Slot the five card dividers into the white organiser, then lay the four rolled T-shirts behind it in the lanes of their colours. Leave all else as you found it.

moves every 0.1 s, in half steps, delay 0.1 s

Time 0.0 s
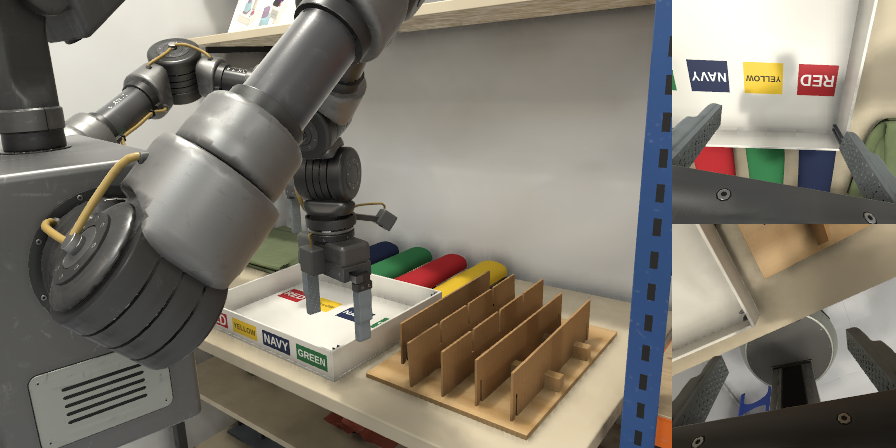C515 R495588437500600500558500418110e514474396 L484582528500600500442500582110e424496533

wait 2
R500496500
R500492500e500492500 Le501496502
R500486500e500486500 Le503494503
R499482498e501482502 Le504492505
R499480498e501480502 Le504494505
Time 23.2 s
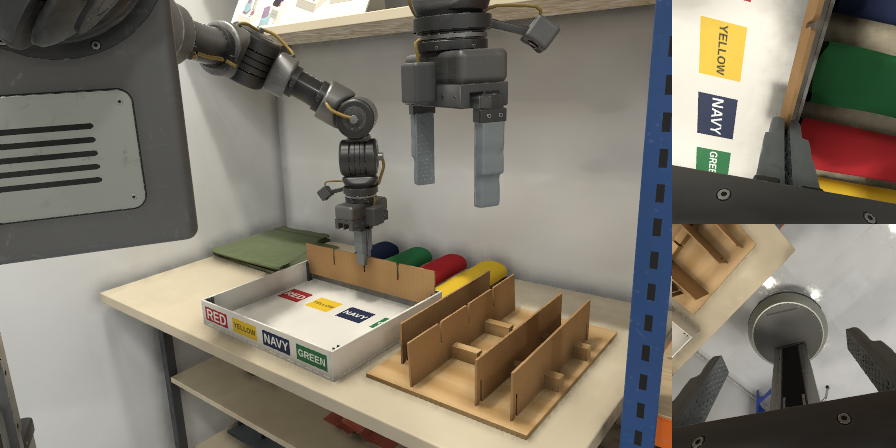C515 R526531385500600500530500405110e532417340 L509599527500600500569500572003e460492527

L499524498
L500512500
hold
hold
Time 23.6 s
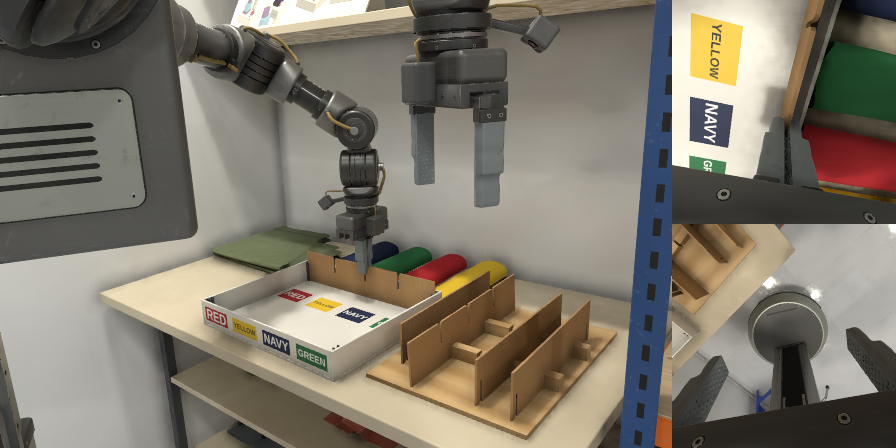C515 R526531385500600500530500405110e532417340 L509602527500600500569500572003e462493526

hold
L500502500500500500524
L500498500
L500486500
L502470499
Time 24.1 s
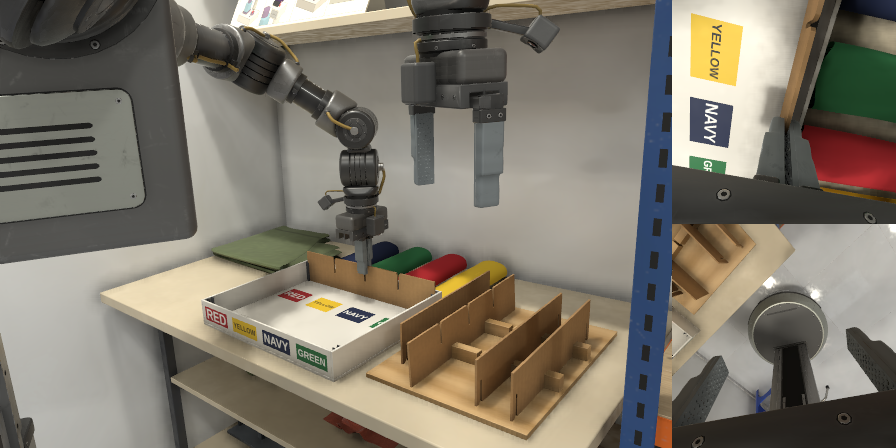C515 R526531385500600500530500405110e532417340 L509601527500600500569500572016e461493526

L504444492500506500500
L512424479500514500500
L529430447500538500500
L547450414500560500500
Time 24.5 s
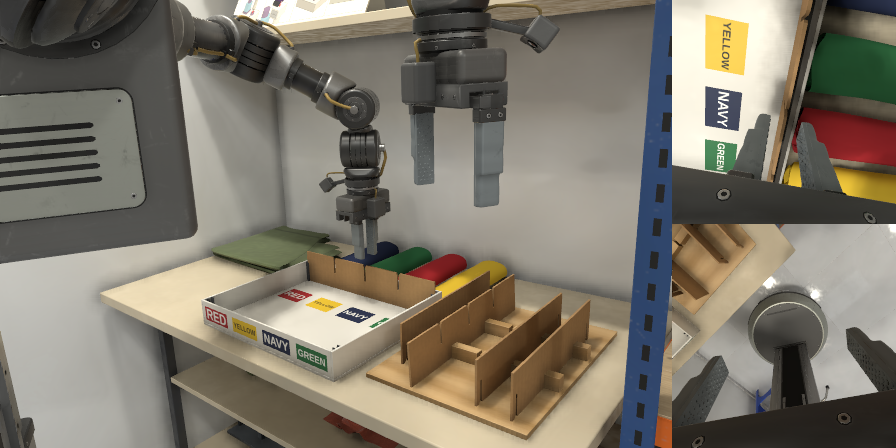C515 R525531385500600500530500405110e532417340 L512589523501600500576499564027e460486527

L560470389501578502500e575478470
L566478383501582502500e586480461
L567480380500586500500e593478454
L564482382498584501500
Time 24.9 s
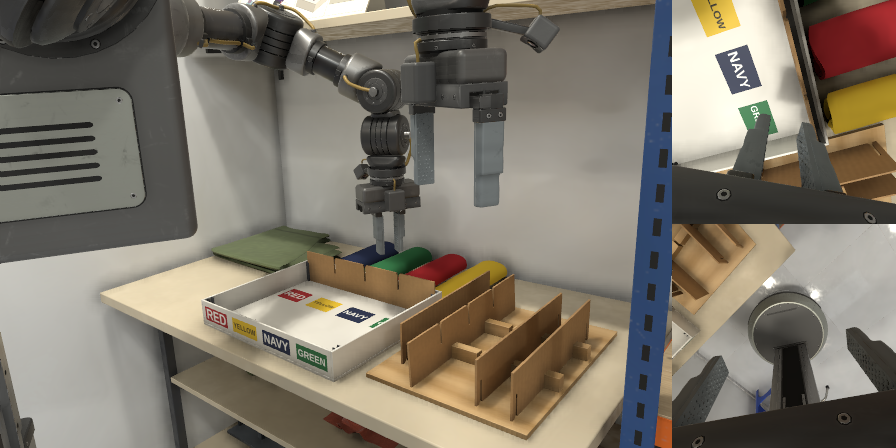C515 R526532385500600500530500405110e532417340 L524584501500600501599500515027e476482520

L566478381498586501500
L566480381500584500500
L566480383500584500500
L562482389500578500500e581480422
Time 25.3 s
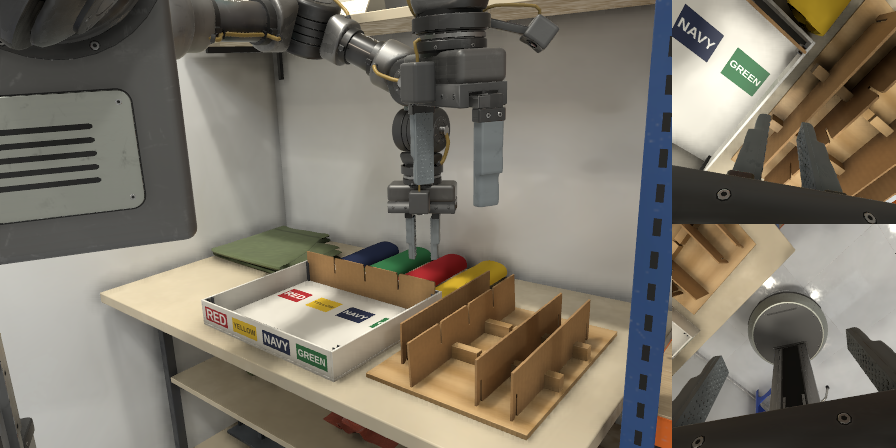C515 R526531385500600500530500405110e532417340 L536580477500600500591500458027e493479507

L545486417500560500500e559484435
L526492448500536500500e534488462
L510496478500516500500
hold
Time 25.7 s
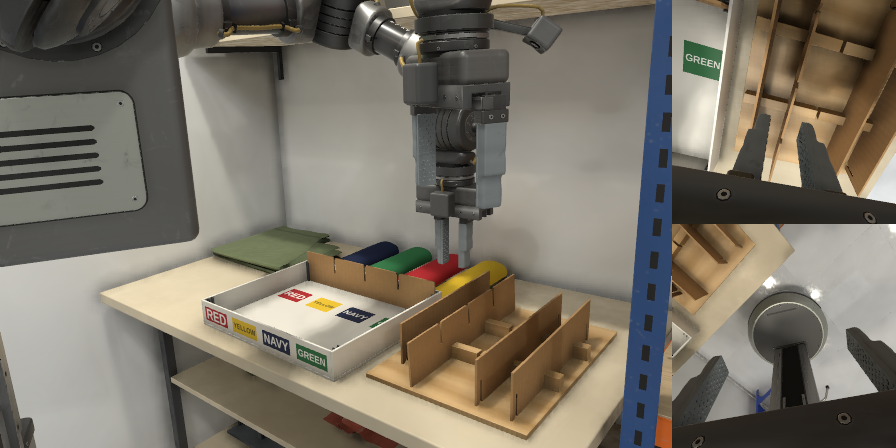C515 R526531385500600500530500405110e532417340 L543578464500600501574501433027e502477497

hold
hold
hold
hold
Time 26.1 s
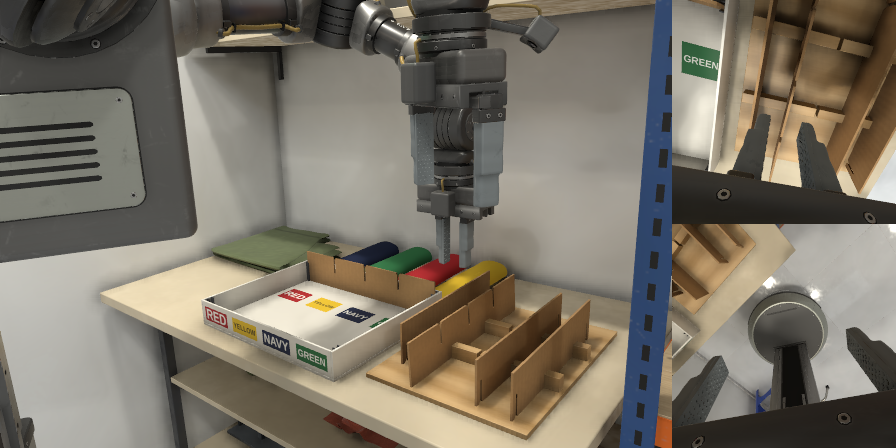C515 R526531385500600500530500405110e532417340 L543578465500600500574500433027e502477497

L510506505
L520518511500500500497
L529546514
L531572513
